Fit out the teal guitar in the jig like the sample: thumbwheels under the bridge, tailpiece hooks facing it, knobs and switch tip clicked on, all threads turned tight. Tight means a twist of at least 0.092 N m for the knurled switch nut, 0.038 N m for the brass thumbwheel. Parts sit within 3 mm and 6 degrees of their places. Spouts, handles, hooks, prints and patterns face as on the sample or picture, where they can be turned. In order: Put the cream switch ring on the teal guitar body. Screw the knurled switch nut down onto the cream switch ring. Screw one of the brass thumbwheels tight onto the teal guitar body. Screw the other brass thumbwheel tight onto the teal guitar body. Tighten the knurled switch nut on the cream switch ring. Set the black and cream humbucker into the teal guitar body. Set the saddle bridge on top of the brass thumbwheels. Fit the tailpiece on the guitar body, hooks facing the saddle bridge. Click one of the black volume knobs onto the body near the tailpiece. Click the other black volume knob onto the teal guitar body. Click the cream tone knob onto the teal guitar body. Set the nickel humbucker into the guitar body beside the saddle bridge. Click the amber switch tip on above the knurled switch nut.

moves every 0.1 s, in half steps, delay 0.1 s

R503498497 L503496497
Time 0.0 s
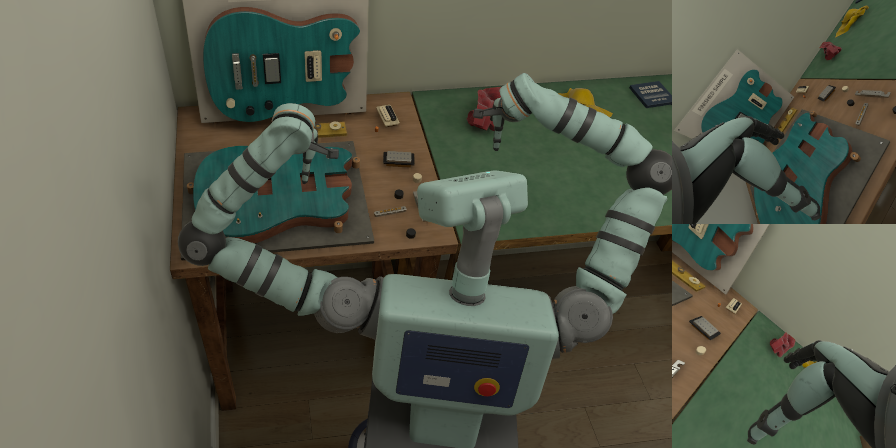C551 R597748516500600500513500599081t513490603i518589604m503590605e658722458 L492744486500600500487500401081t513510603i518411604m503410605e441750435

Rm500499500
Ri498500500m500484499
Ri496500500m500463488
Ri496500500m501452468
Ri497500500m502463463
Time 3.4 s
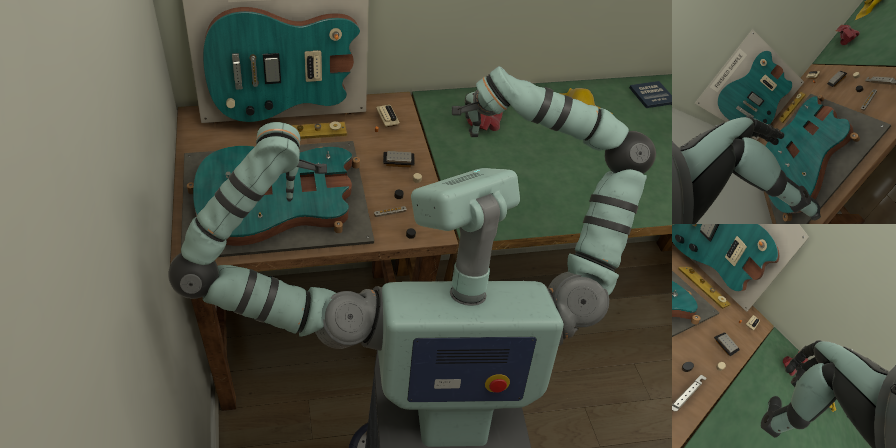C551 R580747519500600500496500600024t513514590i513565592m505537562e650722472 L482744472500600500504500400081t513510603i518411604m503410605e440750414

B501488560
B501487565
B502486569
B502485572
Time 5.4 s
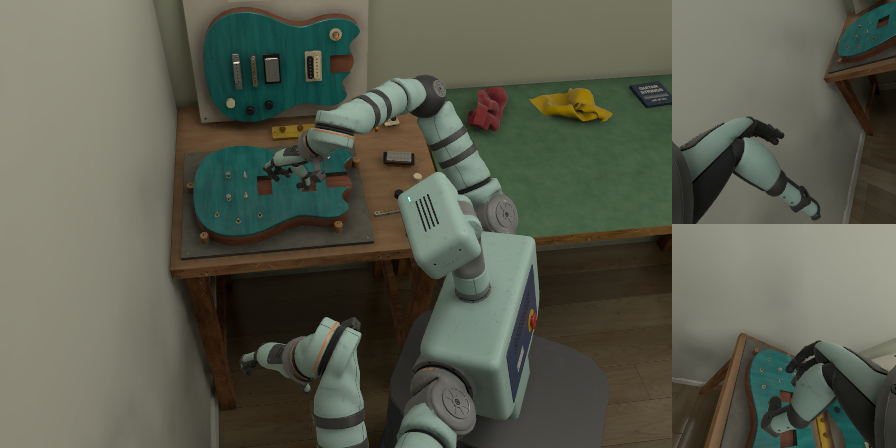C551 R480747469500600500407500537024t513514590i513565592m505537562e552722514 L484744360500600500593500463081t513510603i518411604m503410605e521750299

B501488555
B501489551
B501491546
B501492540
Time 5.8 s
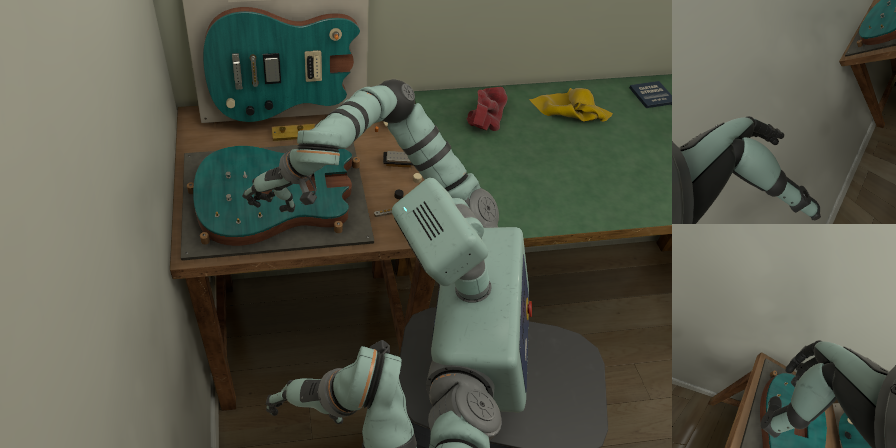C551 R473747453500600500402500520024t513514590i513565592m505537562e535722510 L496744346500600500598500480081t513510603i518411604m503410605e542750292

B501493534
B500494528
B500495521
B500497515
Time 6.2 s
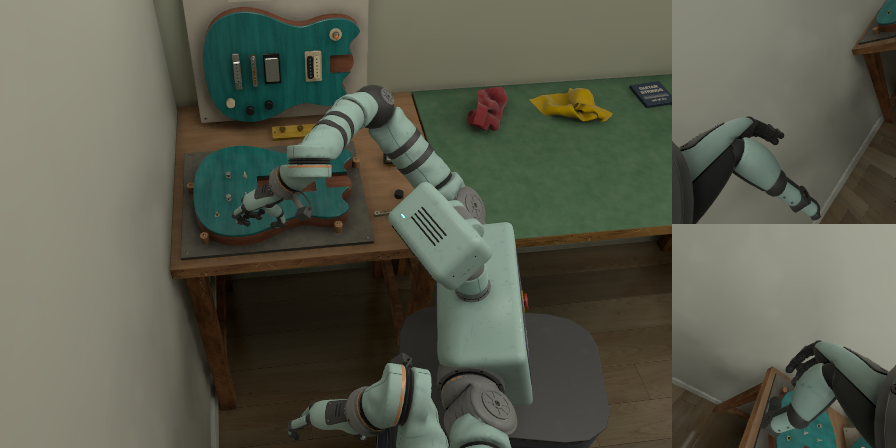C551 R469747442500600500400500509024t513514590i513565592m505537562e525722505 L504744338500600500600500491081t513510603i518411604m503410605e556750290

B500498509
hold
hold
hold
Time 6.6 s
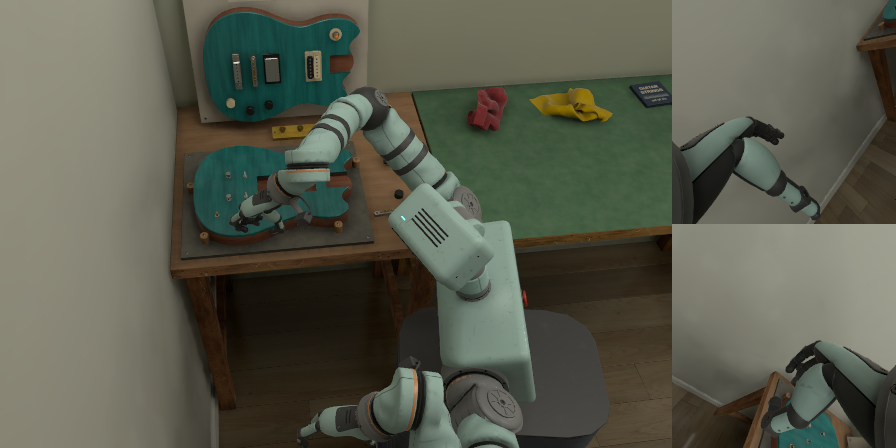C551 R469747439500600500400500506024t513514590i513565592m505537562e523722504 L507744337500600500600500494081t513510603i518411604m503410605e560750290

R504490501 L506490503
R507476501e510478496 L507478501e501482501
R508462503500500503500e518458496 L508464503500500503500e511464500
R510450501e520448494 L511450503e514452500
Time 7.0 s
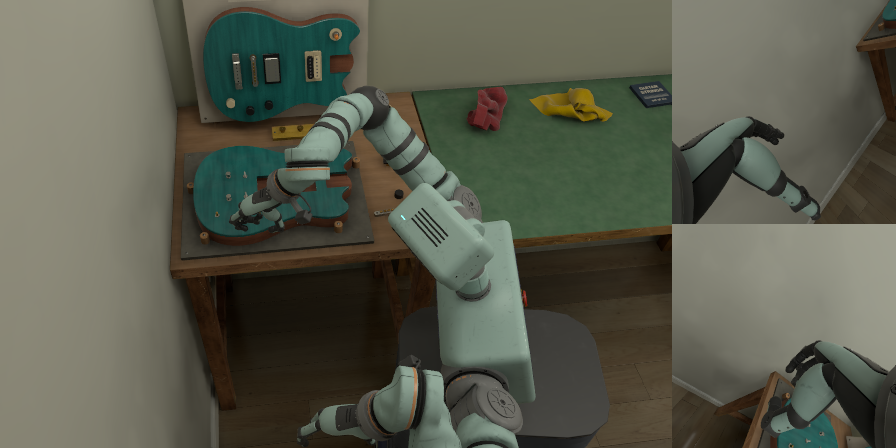C551 R469745439500600500400500506024t513514590i513565592m505537562e524720504 L507742337500600500600500494081t513510603i518411604m503410605e560748290

R508446503e517448491 L508444503e508446503
R503450503e516450490 L503448503e510446504
R499460501e511456491 L500456503e513450501
R497462503e510458493 L500460503e514452500
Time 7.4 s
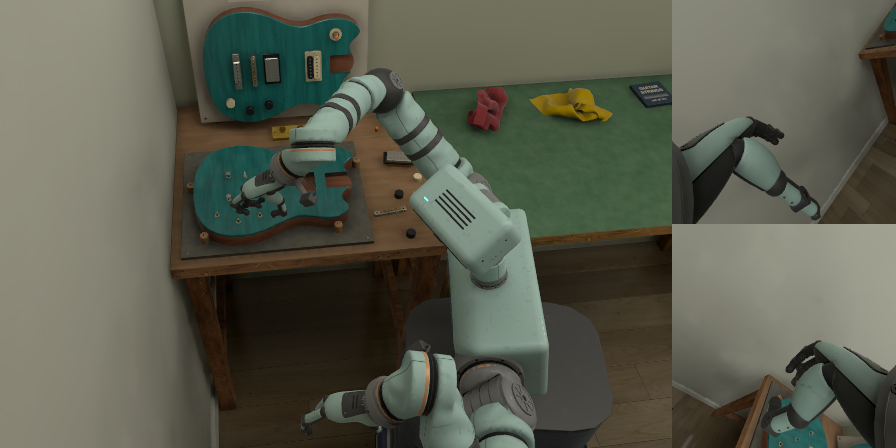C551 R471733439499600500400499506024t513514590i513565592m505537562e529708502 L508731337499600500600501494081t513510603i518411604m503410605e563737290

R500460503e511458494 L500458503e516450501
R503458503e511458494 L503458503e516450501
R503460503e510458493 L504460501e516452501
R503462503e510460493 L503460503e516452501
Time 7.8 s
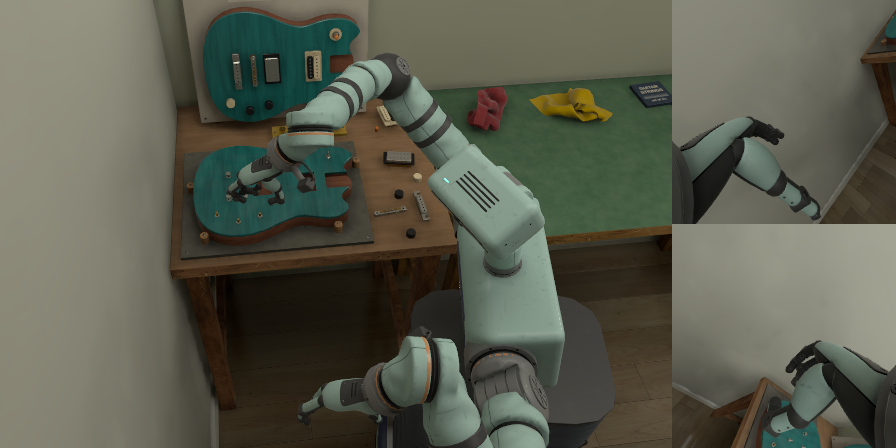C551 R470724439499600500400499506024t513514590i513565592m505537562e532698501 L508722337499600500600501494081t513510603i518411604m503410605e566726291

R500460503e507460493 L500458503e514450503
R500462503e507460493 L500460503e514450503
R500462503e508458492 L500460503e514448503
R500464503e508458492 L499460501500500500500e514448503
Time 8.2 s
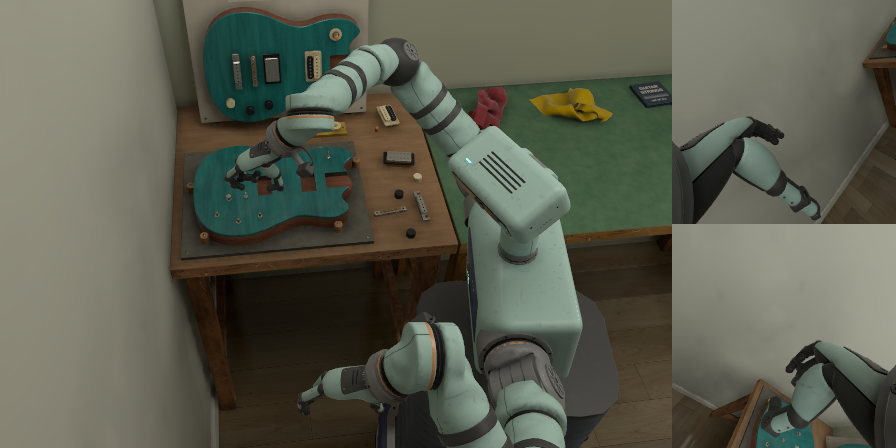C551 R470716439499600500400499506024t513514590i513565592m505537562e534688499 L507713337499600500600501494081t513510603i518411604m503410605e570715291

R499470501500500500500e504462493 L500468503e516450501
R497482503e500474494 L500480503500500500500e513466501
R499494504499500499500e500490497 L499494501e504486501
R500500503 Le500498503
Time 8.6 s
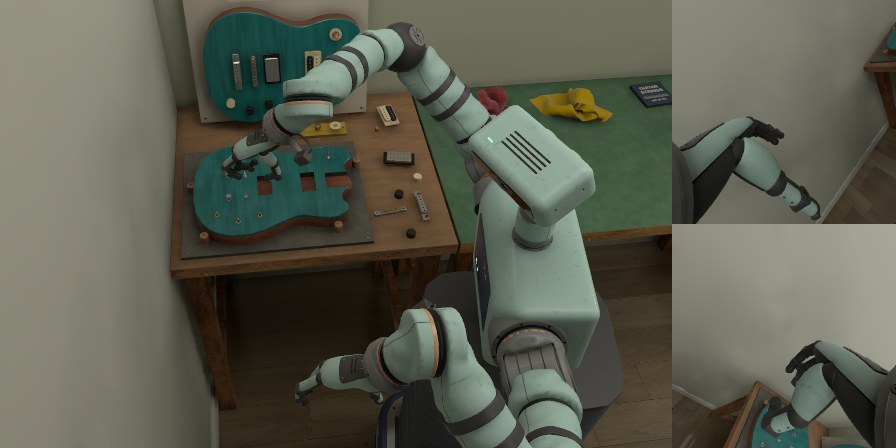C551 R469710439500600500400500506024t513514590i513565592m505537562e536680498 L507707337500600500600500494081t513510603i518411604m503410605e573705291

L500496503
L503494503500500500500
L506494503
hold
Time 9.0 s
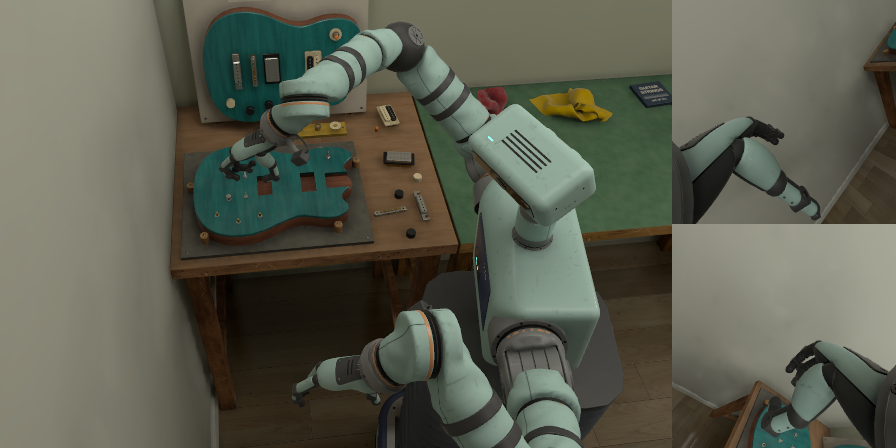C551 R468711439501600500400501506024t513514590i513565592m505537562e536680498 L506708337500600500600500494081t513510603i518411604m503410605e573705291

R503498506497502500500
R497504508492508497500
R493512513484514496500
R489516517475520494500
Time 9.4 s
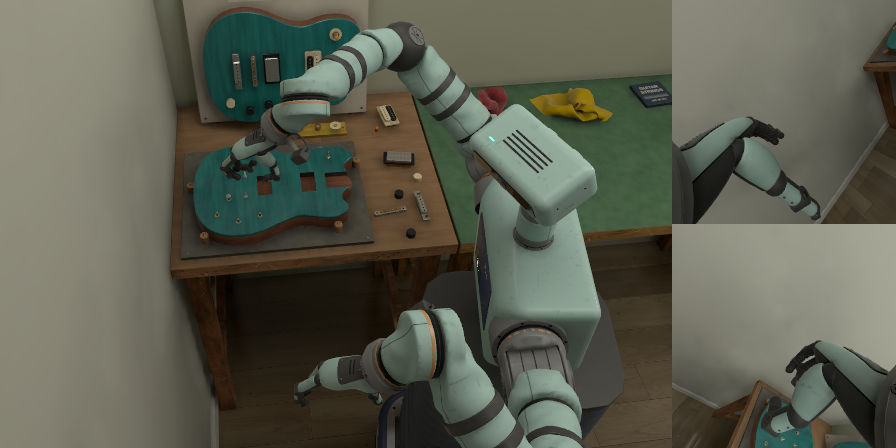C551 R468711440501600497400502509024t513514590i513565592m505537562e536680499 L507708337500600500600500494081t513510603i518411604m503410605e573705291

R484522524466528492500
R483528531460536489500
R480534537455544486500
R477538545449552480500e497540545
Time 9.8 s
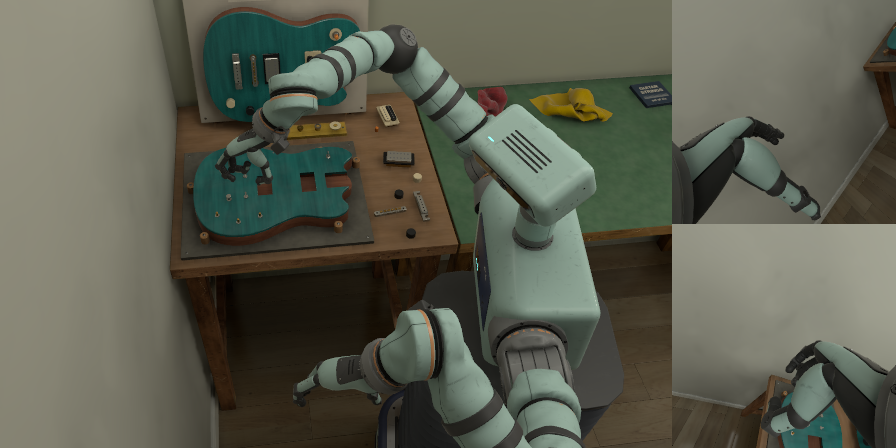C551 R465717444504596472405512528024t513514590i513565592m505537562e534687506 L506708337500600500600500494081t513510603i518411604m503410605e573705291

R475542554443560477500
R473548564439568476500
R475552576438576472500
R475556591436584468500
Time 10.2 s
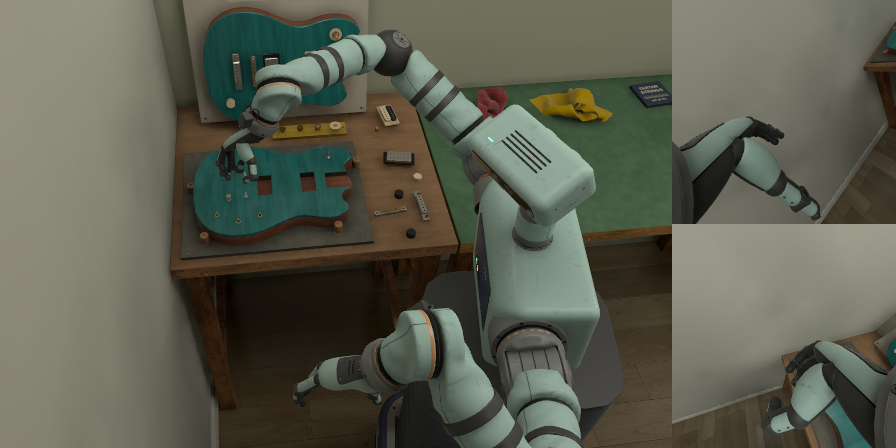C551 R458726454496575434429545555024t513514590i513565592m505537562e534697517 L506708337500600500600500494081t513510603i518411604m503410605e573705291

R479560600433592465500
R486564610432598463500
R493568623431602459500
R504572632432606455500
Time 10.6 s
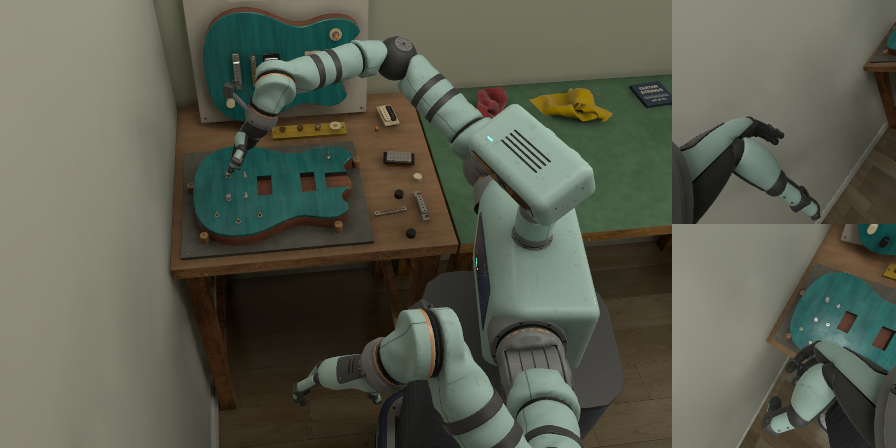C551 R452739475458541419487586550024t513514590i513565592m505537562e540711532 L506707337500600500600500494081t513510603i518411604m503410605e573705291

R517574639433610453500
R531574641435612455500e568536548
R547572643435614455500e571532542
R558566640435614455500e575522535
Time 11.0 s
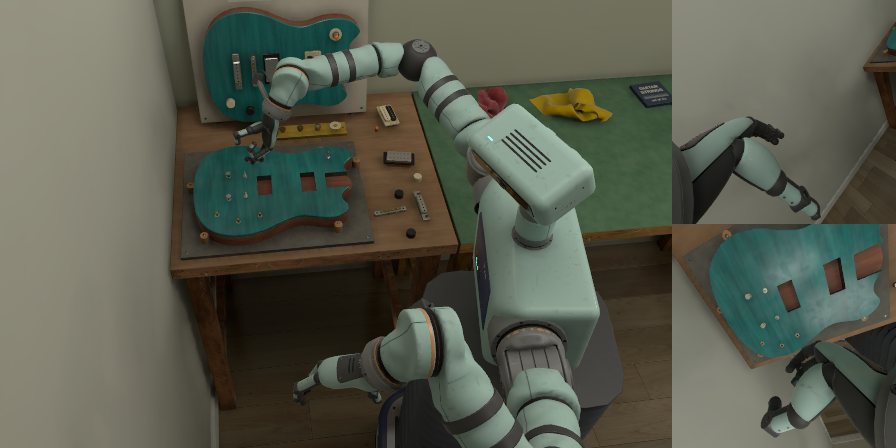C551 R454756507414529458537592487024t513514590i513565592m505537562e554720544 L506707337500600500600500494081t513510603i518411604m503410605e573705291

R569560631436612459500e575506527
R578550623439612462500e571494520
R584540614442610465500e569486513
R585530602445606470500e564480507
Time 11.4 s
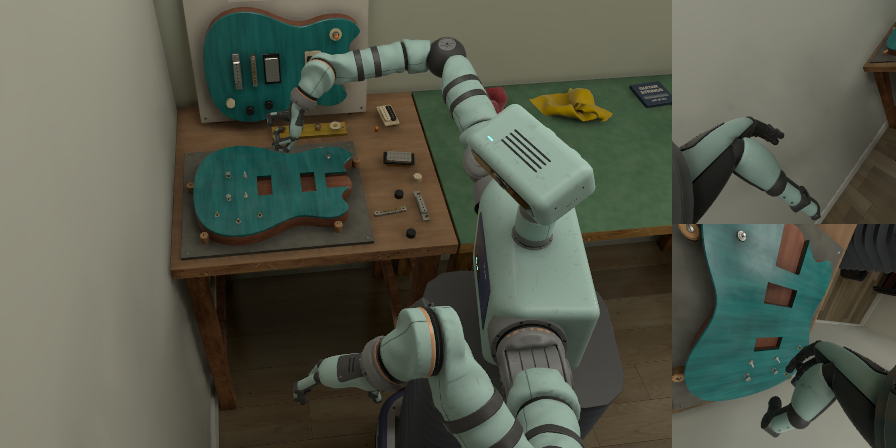C551 R469771539416551517518557420024t513514590i513565592m505537562e571722550 L506707337500600500600500494081t513510603i518411604m503410605e573705291

R585520588448600476500e558474501
R581510575450596479500
R572502564455592483500
R562496554459584487500
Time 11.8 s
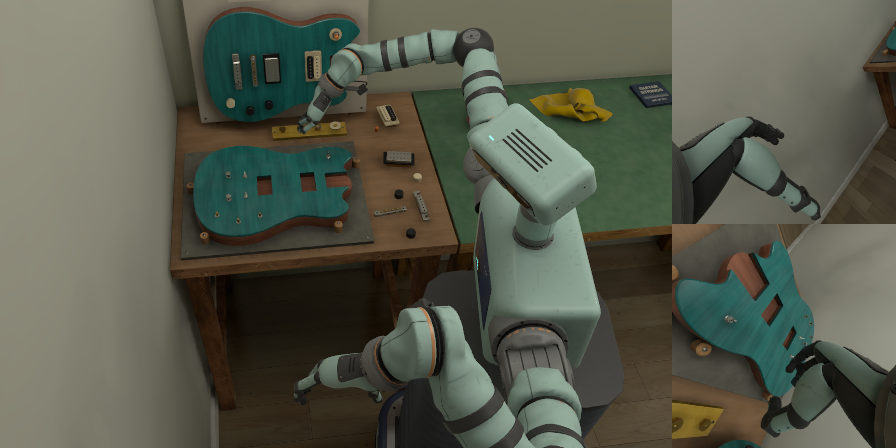C551 R489777560455578543456522413024t513514590i513565592m505537562e585715550 L507707337500600500600500494081t513510603i518411604m503410605e573705291

R557490545463578492500
R548486537467572496500e520458483
R540484528472564497500e511458480
R531484523476554499500e507466482
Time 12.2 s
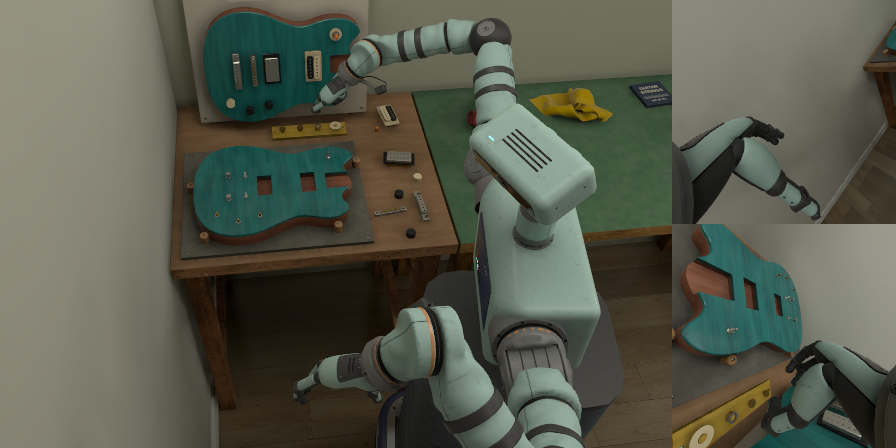C551 R502776570485592536413505450024t513514590i513565592m505537562e592707547 L506707337500600500600500494081t513510603i518411604m503410605e573705291

R524484518479548501500
R520484514483540503500
R516486510487532501500
R513488507490524501500
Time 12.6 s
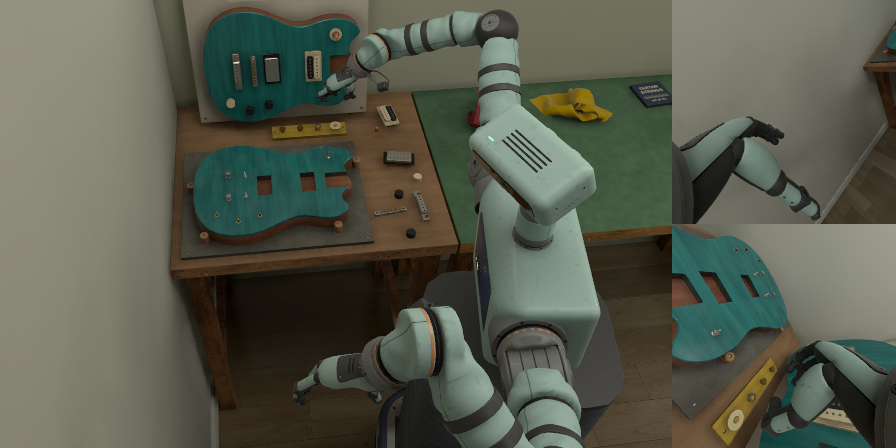C551 R508774574496597524401499485024t513514590i513565592m505537562e593700543 L506707337500600500600500494081t513510603i518411604m503410605e573705291

R508492506493516501500
hold
R503496500500502500500
hold
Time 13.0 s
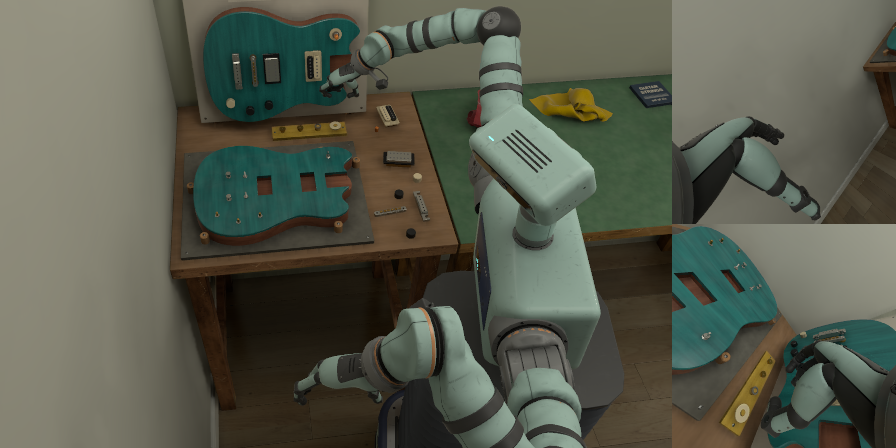C551 R509773576498598519400498498024t513514590i513565592m505537562e593698542 L507707337500600500600500494081t513510603i518411604m503410605e573705291

hold
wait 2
R500496497
hold
hold
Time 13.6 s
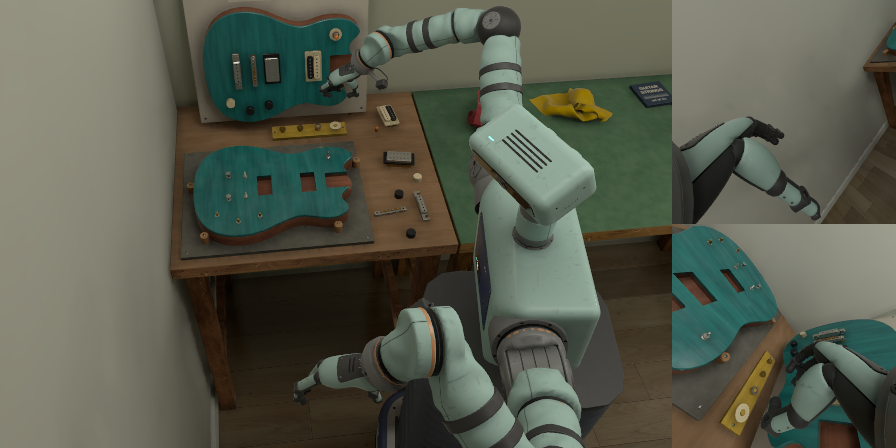C551 R509772575498598519400498498024t513514590i513565592m505537562e593698542 L507707337500600500600500494081t513510603i518411604m503410605e573705291

R503524497
R503552500
R500570514
R499582527
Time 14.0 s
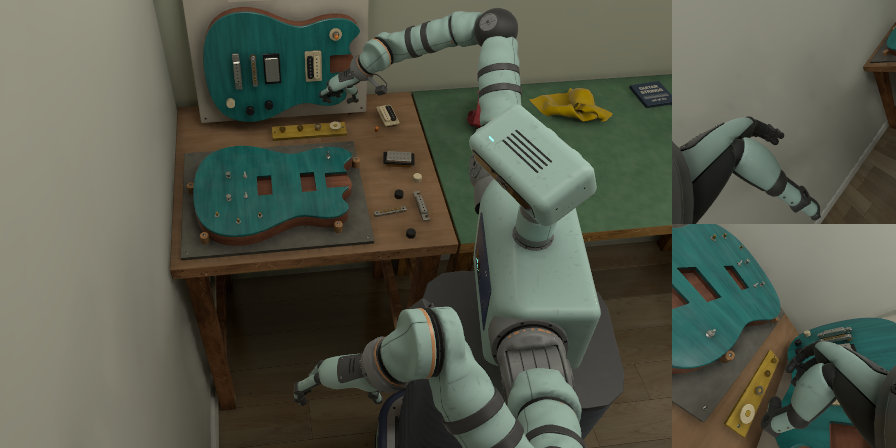C551 R509778575498598519400498498024t513514590i513565592m505537562e591700543 L507707337500600500600500494081t513510603i518411604m503410605e573705291

R497584537
R496578541501500501500
R497568537
R500552528
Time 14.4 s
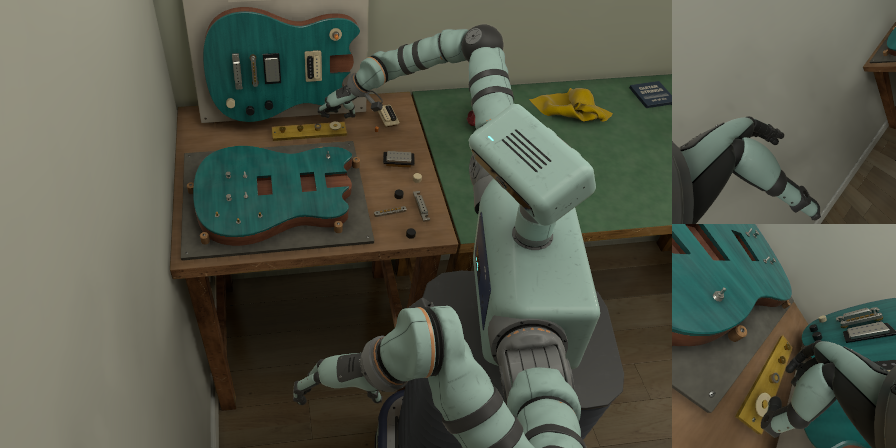C551 R508797583498598518400498498024t513514590i513565592m505537562e588716550 L506707337500600500600500494081t513510603i518411604m503410605e573705291

R501526516
hold
R501496499
hold
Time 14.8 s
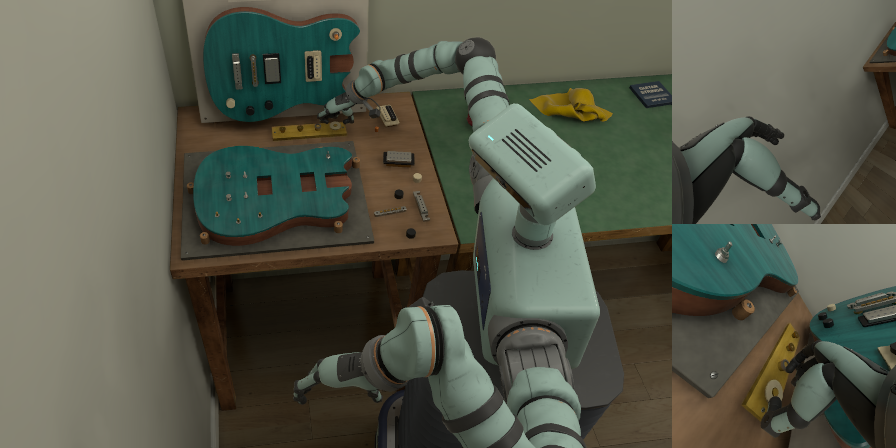C551 R508805587498598519400498498024t513514590i513565592m505537562e587724552 L506707337500600500600500494081t513510603i518411604m503410605e573705291

R501498499
R501508507
R500518514
R500520514
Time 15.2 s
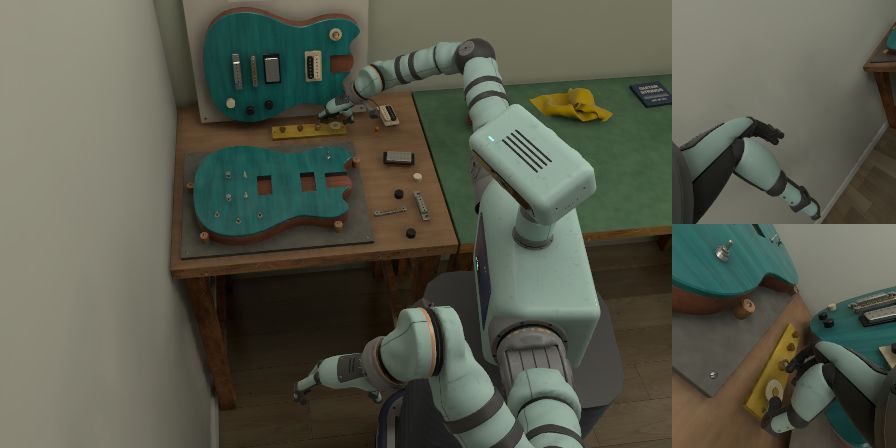C551 R507806588498598519400498498024t513514590i513565592m505537562e586725552 L506707337500600500600500494081t513510603i518411604m503410605e573705291

R500516511
hold
hold
hold
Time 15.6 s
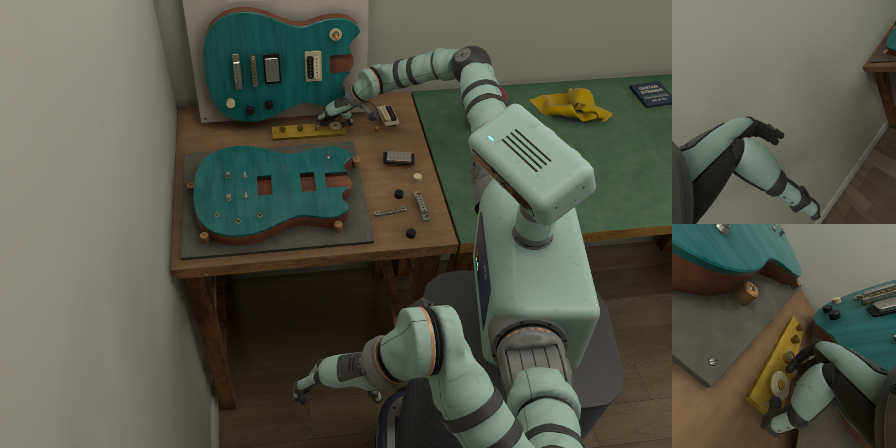C551 R507810590498598519400498498024t513514590i513565592m505537562e585730553 L506707337500600500600500494081t513510603i518411604m503410605e573705291

hold
Rt500502500i500497500
Rt501504500i501495500
Rt501504500i501495500
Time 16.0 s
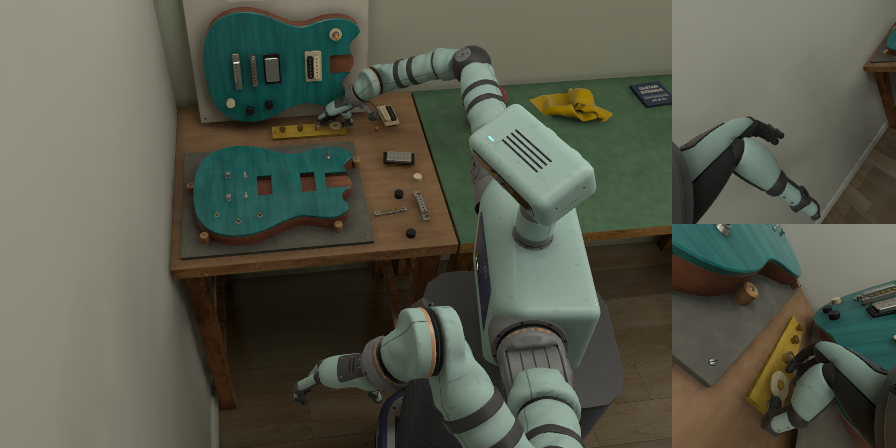C551 R507810590498598519400498498023t513515590i513564592m505537562e585730553 L506707337500600500600500494081t513510603i518411604m503410605e573705291

Ri501495500
Rt500502500i500495500
Ri500495500
Ri500499500
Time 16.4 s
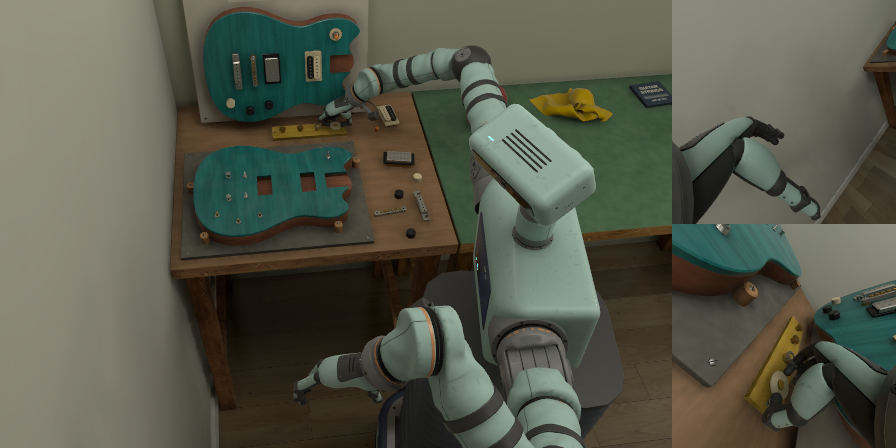C551 R507810590498598519400498498017t514518591i514558592m505537562e585730553 L506707337500600500600500494081t513510603i518411604m503410605e573705291

Ri500498499
Rt500503499i500497498m500500498
Rt500502499m500500497
Rt501504499i501495499
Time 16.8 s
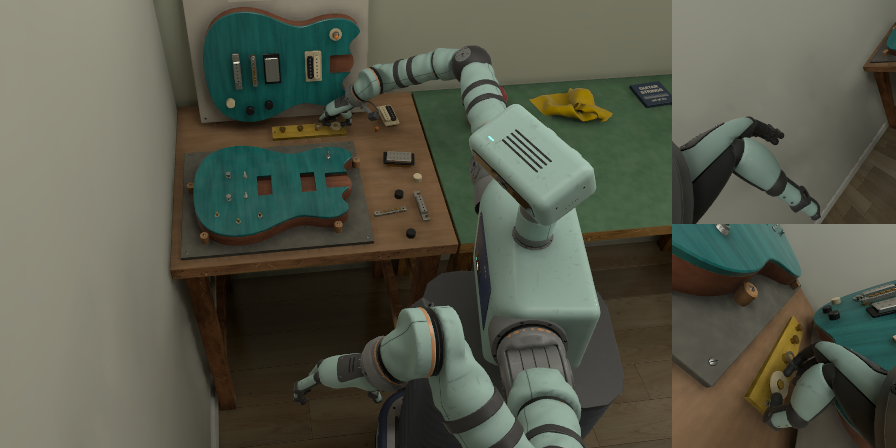C551 R507810590498598519400498498016t513519591i514557591m505537561e585730553 L506707337500600500600500494081t513510603i518411604m503410605e573705291

Rt501505498i501494498m500500497
Ri501493498m500500497
Rt500506498
Rm500500497
Ri501492497
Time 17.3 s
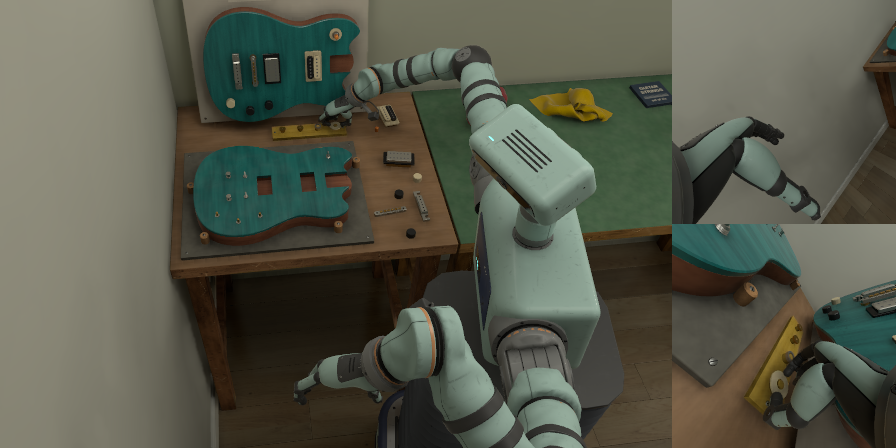C551 R507810590498598519400498498015t514519591i514557592m505537557e585730553 L507707337500600500600500494081t513510603i518411604m503410605e573705291

hold
Rm500500498
R503492500
R503486500
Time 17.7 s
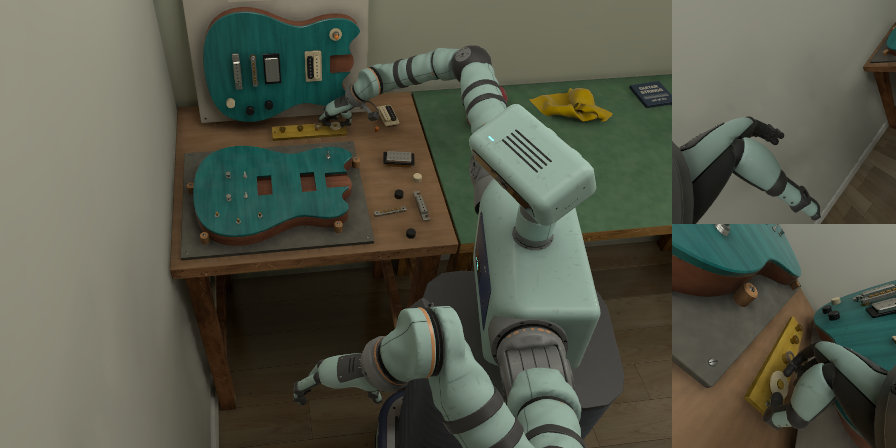C551 R507809590498598519400498498015t513519591i514557592m505537555e585730553 L506707337500600500600500494081t513510603i518411604m503410605e573705291

R501482499t501506497m500501499
R501478493
R503470483
R506462475
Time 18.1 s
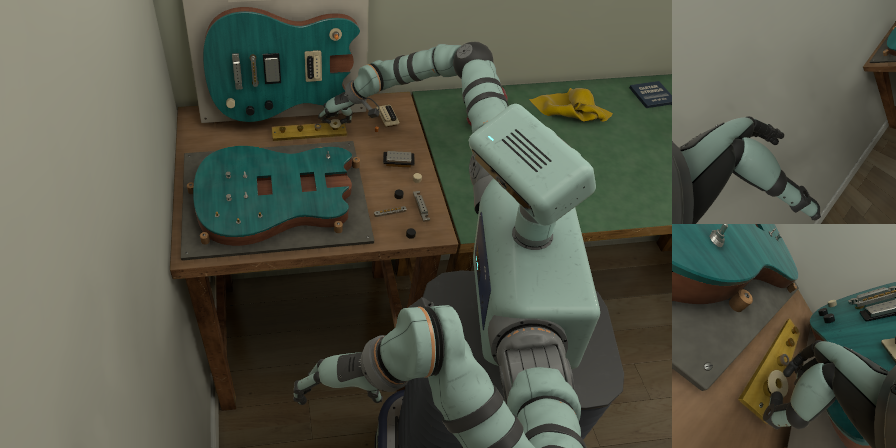C551 R507806589498598519400498498015t514520591i514557592m505537553e586727553 L506707337500600500600500494081t513510603i518411604m503410605e573705291

R507448465
R507434459
R506424449
R503422443499496501500
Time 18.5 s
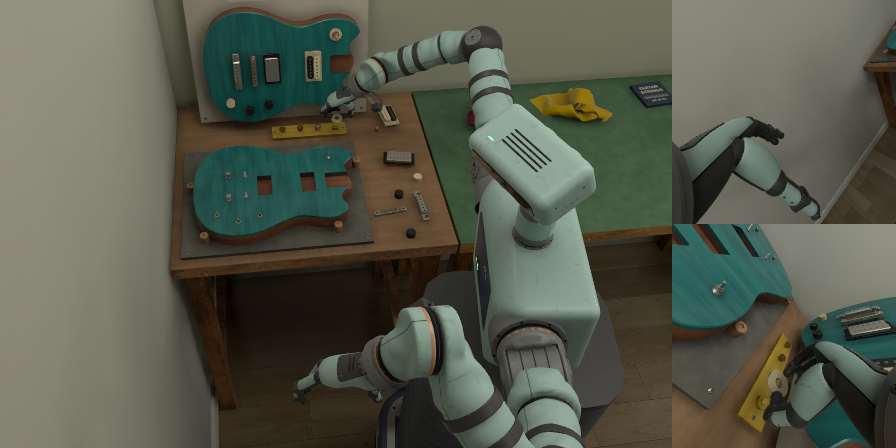C551 R508794582498598520400498498015t514520591i514557592m505538553e588715550 L506707337500600500600500494081t513510603i518411604m503410605e573705291

R499438445497488500500
R496460448496478499500
R491480449494470497500
R489490452494466497500
